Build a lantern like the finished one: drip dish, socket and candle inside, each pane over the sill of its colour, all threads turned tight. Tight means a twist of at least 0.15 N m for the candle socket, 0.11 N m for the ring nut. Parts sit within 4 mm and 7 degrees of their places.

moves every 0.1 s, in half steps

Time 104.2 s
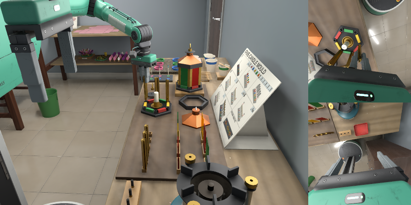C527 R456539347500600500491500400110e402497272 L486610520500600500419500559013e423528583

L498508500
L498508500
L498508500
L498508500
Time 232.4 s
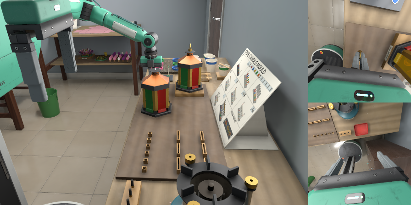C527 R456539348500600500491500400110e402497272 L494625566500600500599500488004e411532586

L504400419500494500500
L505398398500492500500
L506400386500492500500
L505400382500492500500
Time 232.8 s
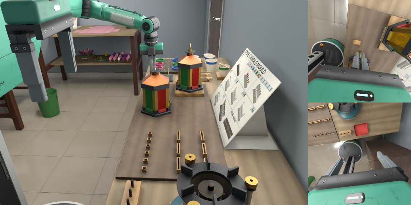C527 R456539347500600500491500400110e402497272 L496603545501600500600499493004e413531586

L505404382500492502500
L507410384500492502500e571514473
L507430392500492500500e571510471
L505456408498492500500
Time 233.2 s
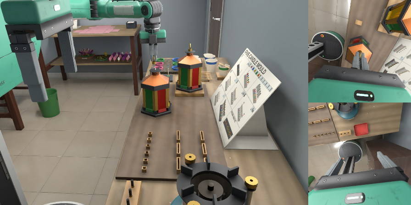C527 R456539347500600500491500400110e402497272 L498585521500600501600500500004e427533581

L502480435
L500496461500498500500
L498506483500498500500
L497508495
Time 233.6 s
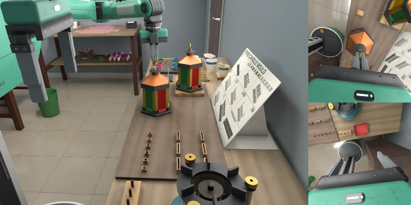C527 R456539347500600500491500400110e402497272 L498583510500600500600500502004e434536577

L498506500
hold
hold
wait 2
L498500501
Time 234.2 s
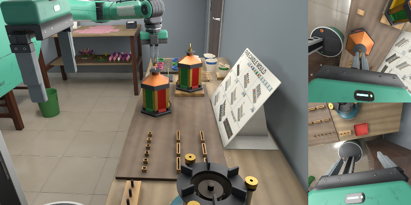C527 R456539347500600500491500400110e402497272 L498584510500600500600500503004e434536577

hold
L498500501
L498498501
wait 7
L498500500
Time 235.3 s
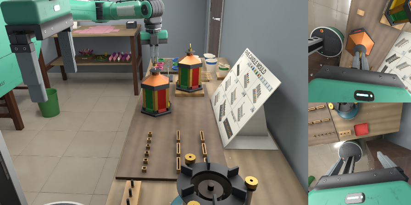C527 R456539347500600500491500400110e402497272 L498584511500600500600500503004e434536577

L499502498
L499506496500502500500
L499508498
L498508500
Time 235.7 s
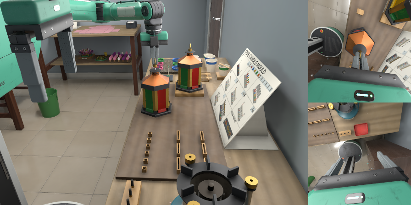C527 R456539347500600500491500400110e402497272 L499585510500600500600500502004e434537577

L498508500
L498508500
L498506500
hold
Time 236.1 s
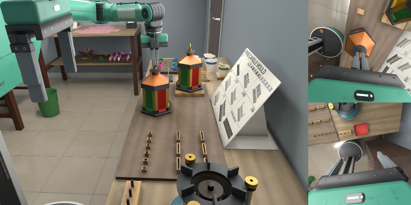C527 R456539347500600500491500400110e402497272 L499587510499600500600501502004e434537577

hold
L498500500500522498500
L498500500500550498500
L498500501500578498500
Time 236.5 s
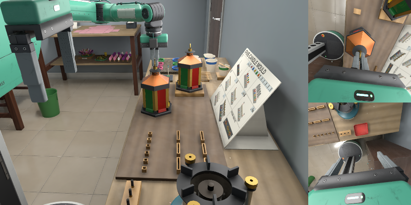C527 R456539347500600500491500400110e402497272 L499587510500600500599500484004e434537577

L498500501502598499500
L498500501502606499500
L498500501500610498500e500492502
L498500501500612498500
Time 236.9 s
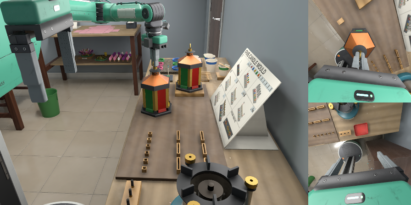C527 R456539347500600500491500400110e402497272 L498587510499600499560500420004e434536577

L498500501501610496500
L498500501501608496500
L498500501500610498500
L500502502500610498500
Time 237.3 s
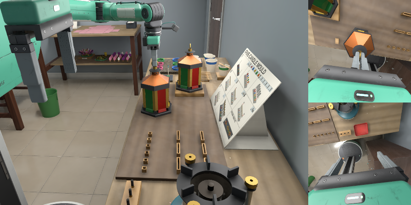C527 R456539347500600500491500400110e402497272 L498587510499600500481500402004e434536577

L500502500500610498500e502494500
L500500500501610496500
L500500502501610496500
L500500502500612498500
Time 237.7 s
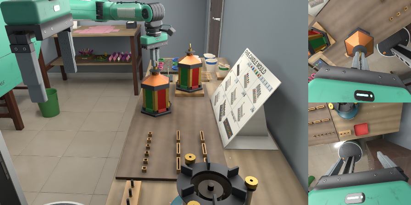C527 R456539347500600500491500400110e402497272 L498588511499600501415500447004e434535577

L500500500500612498500
L498500500499610498500
L498500500499610498500e497492503
L498500500500610498500
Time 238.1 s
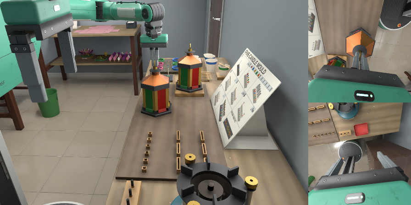C527 R456539347500600500491500400110e402497272 L499588511500600500404500527004e434534577

L500500500500610498500
L500500500500610498500
L498500500500610498500
L498500500500610498500
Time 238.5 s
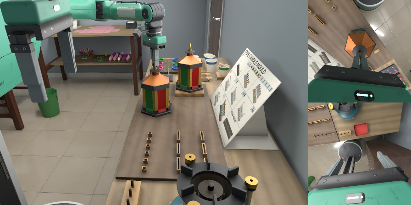C527 R456539347500600500491500400110e402497272 L499588510500600500454500589004e434534577

L498500500500610498500e502492500
L498500500500610498500
L498500500500608498500
L498500500500588498500
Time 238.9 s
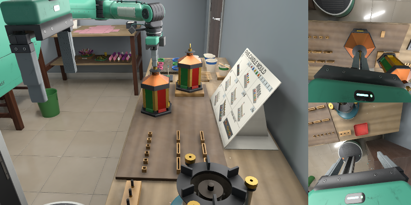C527 R456539347500600500491500400110e402497272 L499588510499600500534500594004e434533577

L498500500500562498500
L498500500500534498500
hold
hold
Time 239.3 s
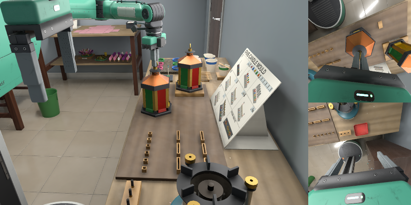C527 R456539347500600500491500400110e402497272 L499588510500600500560500580004e434533577

L498500500500500498540
hold
hold
hold
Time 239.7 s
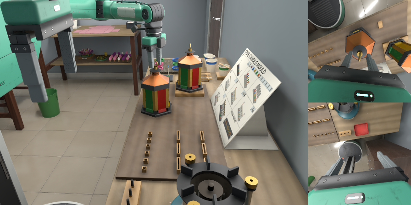C527 R456539347500600500491500400110e402497272 L499588510500600500560500580044e434533577

L498498500498496500500
L498498500498476500500
L498498501500452500500
L498498501500424500500
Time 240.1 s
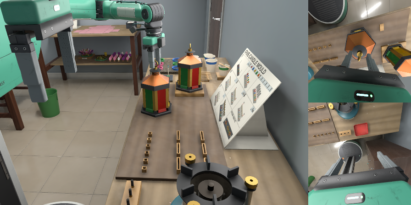C527 R456539347500600500491500400110e402497272 L499588510500600500545500590044e434533577

L498498500498400500500e505502495
L498498500498392501500
L498498500500388502500
L498500500500390500500e505502497
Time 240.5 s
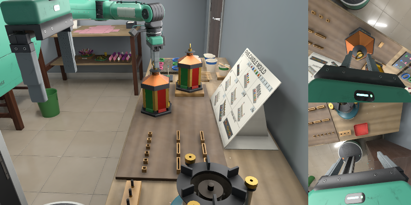C527 R456539347500600500491500400110e402497272 L499588510500600500468500595044e434534577

L498498500500390500500
L498498501498388500500
L496498501498388500500
L498498501500388500500
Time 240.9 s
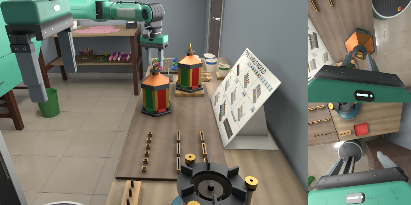C527 R456539347500600500491500400110e402497272 L499588511500600500409500540044e433535577

L498498500500388502500e504498499
L499500498498388501500
L498498500498388500500
L498498500500390500500
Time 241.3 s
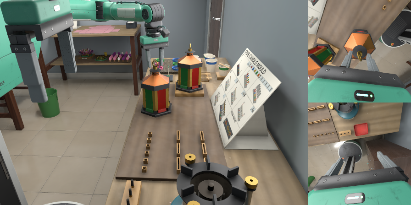C527 R456539347500600500491500400110e402497272 L499588510500600500409500459044e434535577

L498498501500388500500
L498498500498388500500
L498498500498388501500
L498498500498388501500e502502499
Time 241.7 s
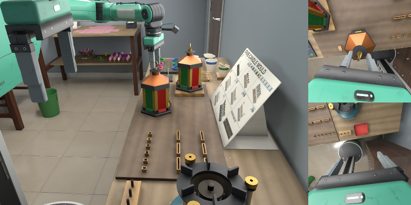C527 R456539347500600500491500400110e402497272 L499588510500600500470500405044e434536577

L498500501500390500500
L496498501500388500500
L496498499498390500500
L498498500498388500500e502500499
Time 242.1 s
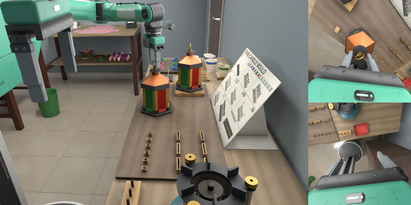C527 R456539347500600500491500400110e402497272 L498588511500600500550500413044e433537577

L498498500498388500500
L498498500498390500500
L498500500498390501500
L498498500498388501500
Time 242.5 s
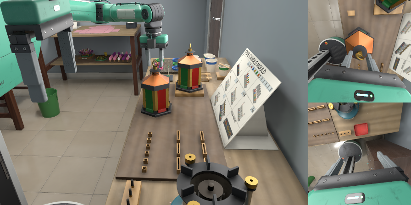C527 R456539347500600500491500400110e402497272 L499588510500600500598500480044e433538577

L498498500500394500500e502500500
L498498500500412500500
L498498500500436500460
L498498501500466500460
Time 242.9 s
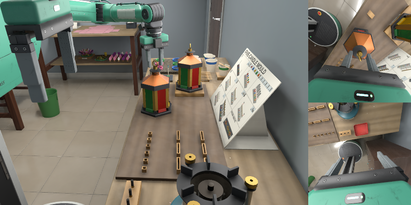C527 R456539347500600500491500400110e402497272 L499588510500600500590500544036e434538577

L498498501500490500464
hold
hold
hold
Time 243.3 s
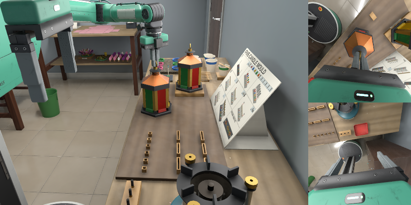C527 R456539347500600500491500400110e402497272 L499588511500600500588500548005e433538577

L498498500500504500500
L498498500500524498500
L498498500500548498500
L498498500500576498500
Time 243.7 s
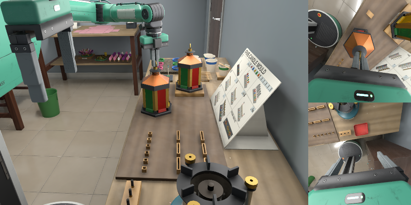C527 R456539347500600500491500400110e402497272 L499588511500600500595500531005e433538577

L498500500500600498500
L498500500502610499500
L498500500502610499500e504492499
L498500500502612499500
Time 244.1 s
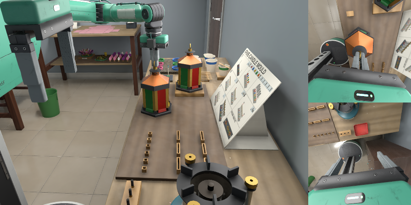C527 R456539347500600500491500400110e402497272 L499588510500600500590500455005e434537577

L498500501500612498500
L498500501500612498500
L498500501502612499500
L498500500502612499500
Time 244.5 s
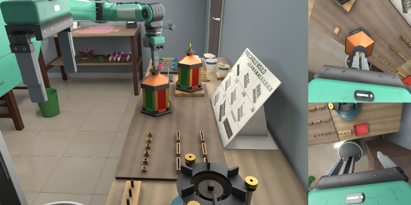C527 R456539347500600500491500400110e402497272 L499588510500600500526500403005e434536577

L498500500500610498500e502494500
L498500500500612498500
L498500501500612498500
L498500501500612498500
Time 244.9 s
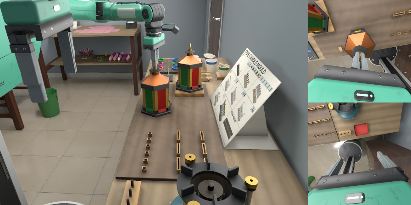C527 R456539347500600500491500400110e402497272 L499588510499600500445500416005e434536577

L498500501500610498500
L498500500500612498500e502492500
L498500500500612498500
L500500500500612498500
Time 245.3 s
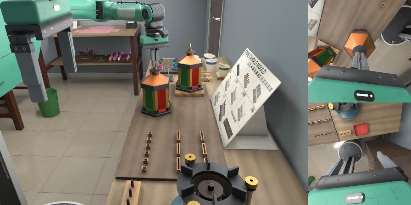C527 R456539347500600500491500400110e402497272 L498588510499600501401499484005e434534577

L500500502500612498500
L498500501499610498500
L498500500499610498500
L498500500500612498500
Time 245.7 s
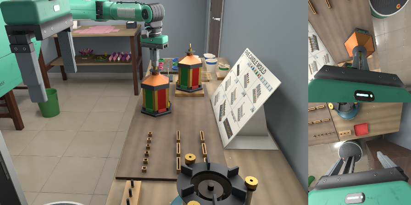C527 R456539347500600500491500400110e402497272 L498588511500600500422500563005e434534577

L500500500500610498500e502490500
L500500500500610500500
L498500500500610498500
L498500500500612498500
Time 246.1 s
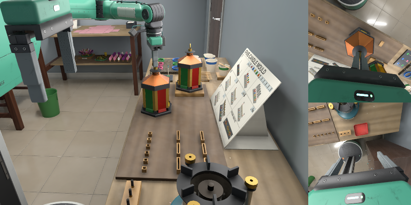C527 R456539347500600500491500400110e402497272 L499588510500600500493500600005e434533577

L498500501500610500500
L498500500500588498500
L498500500500564498500
L498500500500534500500
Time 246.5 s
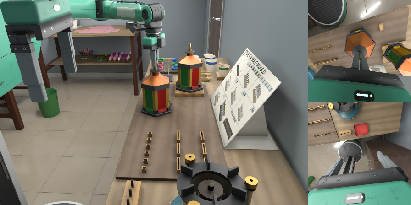C527 R456539347500600500491500400110e402497272 L499588511500600500557500582005e434533577

L498500500500512500500
hold
hold
L498500500500498498540
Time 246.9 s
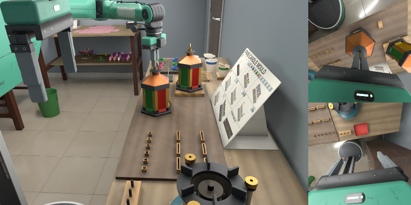C527 R456539347500600500491500400110e402497272 L499588511500600500561500579005e434533577

hold
hold
hold
L498496500500496500500
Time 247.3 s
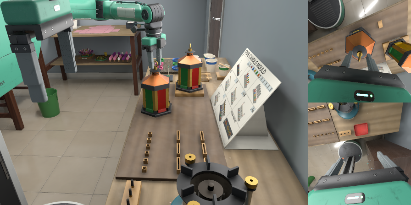C527 R456539347500600500491500400110e402497272 L499588510500600500561500579045e434533577

L498498500500476500500
L498498500498452500500
L498498500498422500500e502498499
L498498501500400500500
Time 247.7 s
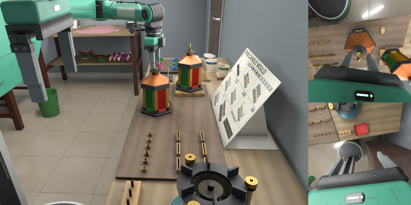C527 R456539347500600500491500400110e402497272 L499588510500600500530500595045e434533577

L498498500500392502500
L498498500498388501500
L498498500498388500500
L498500501500390500500e505500497
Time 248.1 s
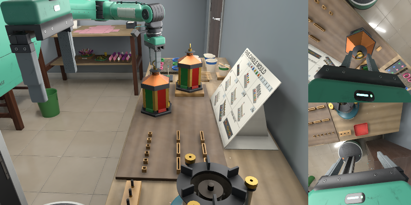C527 R456539347500600500491500400110e402497272 L499588510500600500450500587045e434534577

L498498501500388500500
L498498500500386500500
L496498499498388500500
L498498500498388500500
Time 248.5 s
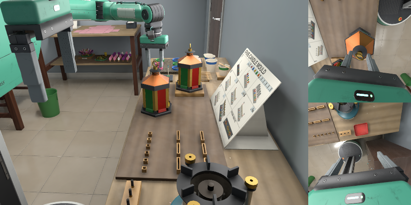C527 R456539347500600500491500400110e402497272 L499588510500600500402500520045e434535577

L498498500498390501500
L498500500498388501500e505500497
L498500500500388502500
L498498500500388500500
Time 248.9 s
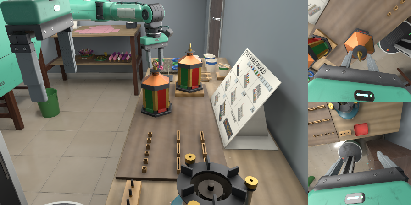C527 R456539347500600500491500400110e402497272 L499588510500600500419500441045e434535577

L498498500500388500500
L498498501498388500500
L498498501498388500500e500500500
L498498500498388500500
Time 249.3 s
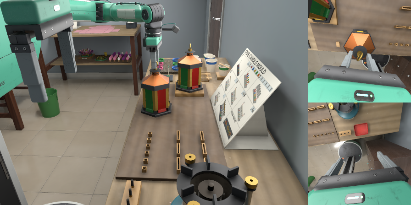C527 R456539347500600500491500400110e402497272 L499588511500600500490500401045e433536577

L498498500498388501500
L496498499498388501500
L498498500500386500500
L498498500500388500500e505500497
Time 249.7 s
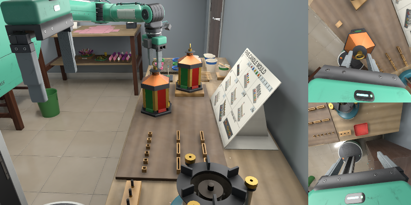C527 R456539347500600500491500400110e402497272 L499588510500600500568500427045e434537577

L498498500498390500500
L498498501498388500500
L498500501498390501500
L498498500498394500500
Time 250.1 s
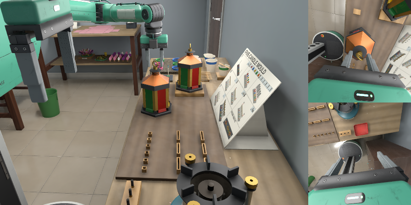C527 R456539347500600500491500400110e402497272 L499588511500600500600500500045e433538577

L498498500500410500500
L498498500500434500460
L498498500500466500460
L496498499500490500470
